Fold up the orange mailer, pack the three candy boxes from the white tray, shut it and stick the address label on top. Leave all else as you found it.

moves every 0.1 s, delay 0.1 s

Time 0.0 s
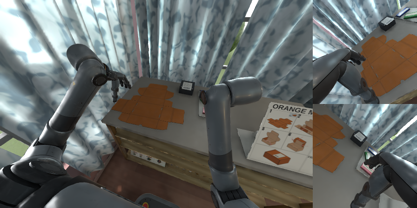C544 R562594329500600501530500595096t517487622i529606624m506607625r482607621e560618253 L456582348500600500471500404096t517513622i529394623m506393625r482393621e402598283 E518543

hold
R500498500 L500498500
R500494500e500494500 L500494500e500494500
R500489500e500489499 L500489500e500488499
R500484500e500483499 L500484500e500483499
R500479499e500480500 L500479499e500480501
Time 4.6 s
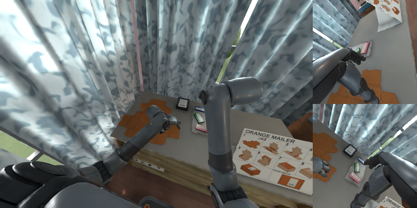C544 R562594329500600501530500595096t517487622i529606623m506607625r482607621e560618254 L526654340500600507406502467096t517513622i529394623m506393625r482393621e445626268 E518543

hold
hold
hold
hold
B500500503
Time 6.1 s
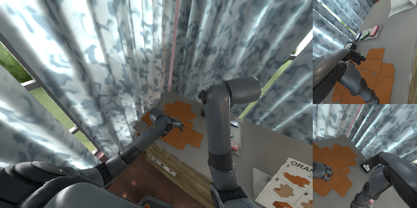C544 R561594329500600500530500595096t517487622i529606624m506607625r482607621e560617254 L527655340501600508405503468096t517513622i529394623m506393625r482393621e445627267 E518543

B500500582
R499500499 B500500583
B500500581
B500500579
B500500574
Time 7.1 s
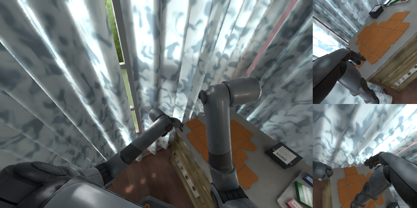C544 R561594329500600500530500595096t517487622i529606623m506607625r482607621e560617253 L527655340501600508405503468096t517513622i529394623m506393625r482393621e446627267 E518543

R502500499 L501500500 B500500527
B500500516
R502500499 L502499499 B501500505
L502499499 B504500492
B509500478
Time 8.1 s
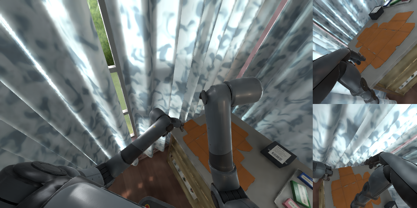C544 R562594329500600501530500595096t517487622i529606623m506607625r482607621e561618253 L528655339501600508405503468096t517513622i529394623m506393625r482393621e446627267 E518543

R501500499 B535497424
B536497425
B535497425
R501500500 B532498431
B529498438
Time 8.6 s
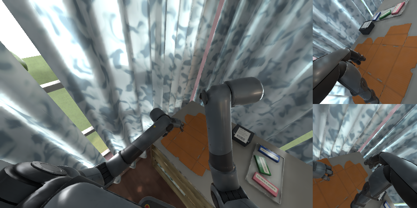C544 R562594329500600500530500595096t517487622i529606623m506607625r482607621e560617253 L528655339501600508405503468096t517513622i529394623m506393625r482393621e446626267 E518543

B526498446
B521499455
B515499468
R498499499 B509499481
L498499499
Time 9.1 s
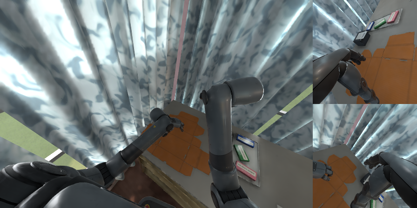C544 R562594329499600500530500595096t517487622i529606623m506607625r482607621e560617253 L528655339500600508405503468096t517513622i529394623m506393625r482393621e445626267 E518543

R497499498 L497498498
R497499499
hold
L501501501
hold
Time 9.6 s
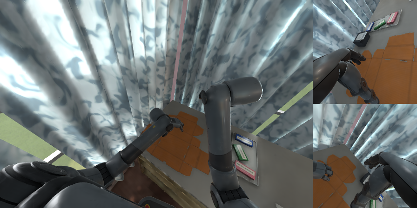C544 R562594329500600501530500595096t517487622i529606623m506607625r482607621e560618254 L528655339501600508405503468096t517513622i529394623m506393625r482393621e446627268 E518543

hold
hold
B500500500
E488507
E461523
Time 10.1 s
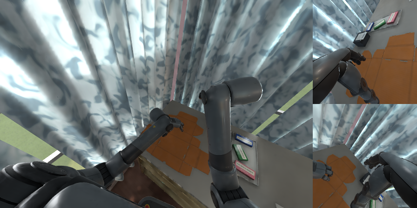C544 R561594330500600501530500596096t517487622i529606623m506607625r482607621e560617254 L527654340501600508405503468096t517513622i529394623m506393625r482393621e445626267 E518543

E428543
E403557
E396561
E411553
E442534
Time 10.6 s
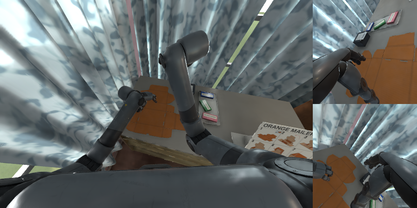C559 R508587348499600500485500599096t517487622i529606623m506607625r482607621e541611279 L474648342497600507429503430096t517513622i529394623m506393625r482393621e432620241 E492559

hold
hold
hold
hold
hold
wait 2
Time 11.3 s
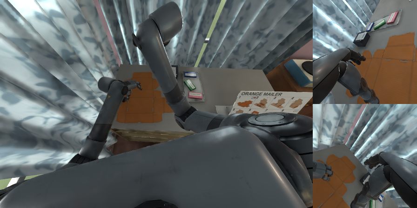C562 R496586349499600500475500597096t517487622i529606623m506607625r482607621e535609284 L462646340496600507437503423096t517513622i529394623m506393625r482393621e430618235 E486562

Rm500493500r500499500
Rm500467495r502480501
Rm500444474r504448488
Ri500499500m500447458r505437459
Rm500469460r503455448
Rm500490476r501482458
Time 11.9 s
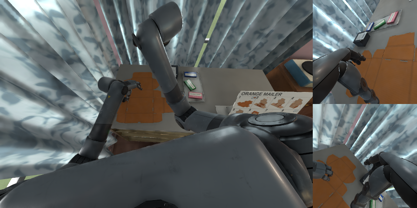C562 R496586349499600500475500597072t517487622i529605624m506546587r487542587e535609284 L462646340496600507437503423096t517513622i529394623m506393625r482393621e430618235 E486562

Rm500497491r500498481
Rm500499494r500500493
R500501500t500502501i499492502 L500501500500501500500t500498501i500502501m500503500r500503500
R501508501500496500500t500508502i499487502r500500499e512504498 L499504499500504500500t500496501m500501500r500505500
R503518502501492500500t500511502i499484499e525508496 L499507499500508500500t500483504i499509503m500505501
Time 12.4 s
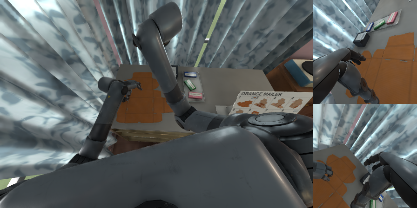C562 R496587349499600500473499596065t517489623i528598625m506544575r487540567e537610284 L462647339497600507435503424096t517511623i529395624m506395625r482396621e430618235 E486562

R505529504501487501500t500511501i499488496e538512492 L499512499500513500500t500498501i500503501m500503500
R505537505501484502500t500511498i499490490e546511490 L498516499500517500500m500503500
R506540505500482502500t500510493i499489486e545509487 L497517499500519500500
R506541505501481502500t500511487i499490488e535508483 L498517499500519500500
R505541505501481502500t500511485i500497493e526507481 L497517498500519500500
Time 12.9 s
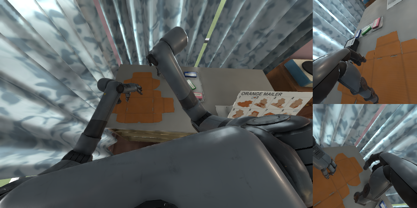C562 R498604351498600501449498586038t517506620i527579613m506544575r487540567e554614280 L461654339498600508417503445093t517508623i529399625m506398625r482398621e425616238 E486562

R505541505501482502500t500510490i500498498e520505482 L497517498500519499500
R505541506501482501500t500506499i499494498m500500499r500500499 L497517498500519499500
R506541506501482501500t500500499i500498500m500501500r500501500 L498517498500518500500
R506541506501482502500t500501499m500501500r500501500 L498517499500518500500
R505540505501482502500m500500501r500500501 L498517499500518500500
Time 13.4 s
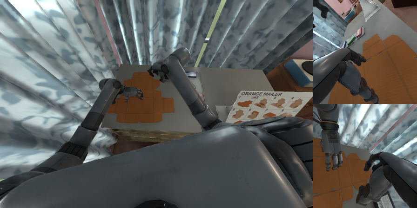C562 R501628355495600502421495561026t517516609i526574609m506544575r487541567e567616272 L460664338502600508402504480094t517509623i529399625m506398625r482398621e420611246 E486562

R506541505501482502500 L498519499500515500500
R506541505501482501500 L499522499500511500500
R505540506501482501500 L499525499
R505540506501482502500 L500525499
R505540505501482502500 L500522499500500501500
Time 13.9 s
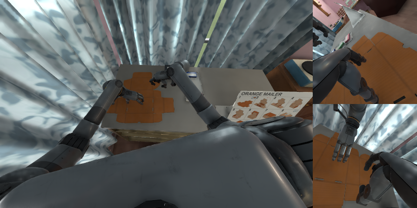C562 R504650357492600501405492531025t517518608i527575609m506544576r487540567e572614274 L459676337504600508400504497094t517509623i529399625m506398625r482398621e422609252 E486562

R506540505502482501500 L500516500
R505540506502482501500 L500508500500500500500
R505539506501482501500
R504536507501486501500
R503531507501492501500
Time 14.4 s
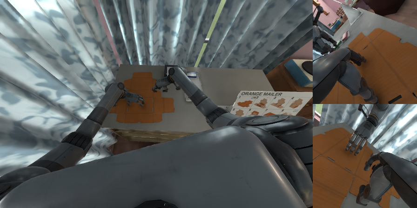C562 R506672361490599500401490501025t517518608i527575609m506544576r487540567e569610284 L459681337503600507400504497094t517509623i529399625m506398625r482398621e424609253 E486562

R502528507
R502525508
R502520506
R501514505
R501507503
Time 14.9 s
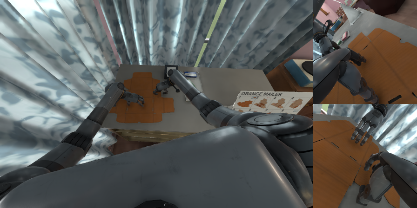C562 R507684364489599500401489498025t517518608i527575609m506544576r487540567e562607290 L459681337503600507400504497094t517509623i529399625m506398625r482398621e424609253 E486562

hold
hold
hold
L500501500
L499507500
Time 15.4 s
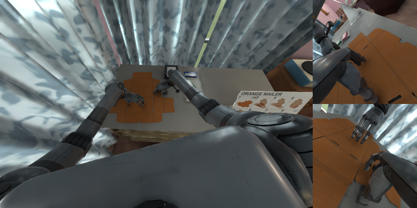C562 R507684365489599500401489498025t517518608i527575609m506544576r487540567e562607291 L459681337503600507400504497094t517509623i529399625m506398625r482398621e424609253 E486562

L499512500
L500513500
L500512500
L498513499t499498501
L498513499t499497501
